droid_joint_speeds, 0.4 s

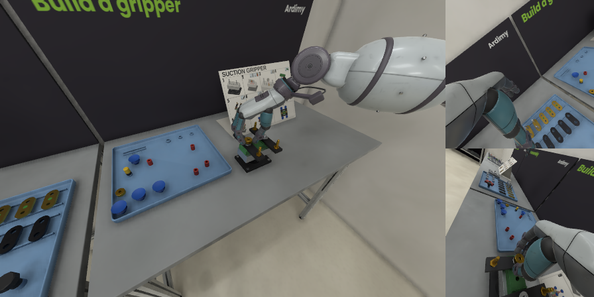R joints 138 71 -100 121 113 -55 -27, 606 -213 127, 2 4 -100, 33 94 4, 22, tips 21 37 154, 34 80 155, 9 78 155. L joints 44 82 37 115 88 -104 21, 506 548 357, 0 0 -100, -100 0 0, 119, tips 21 14 152, 30 -130 154, 6 -130 154. Torso joints 364. Base. Head -15 42. Camera 238 -21 441, 72 -19 -67, -26 -97 0

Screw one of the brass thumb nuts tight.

[0.16, 0.08, -0.12, 0.39, -1.17, 0.04, 1.94, 0.97, 0.003, 0.033, -0.010, -0.002, -0.021, -0.007, 0.000, -0.021, -0.008, 0.00, -0.01, 0.00, 0.00, -0.01, 0.00, 0.00, 0.00, 0.000, 0.000, 0.000, 0.000, 0.000, 0.000, 0.000, 0.000, 0.000, 0.002, 0.000, 0.000, 0.000, 0.00, 0.00]
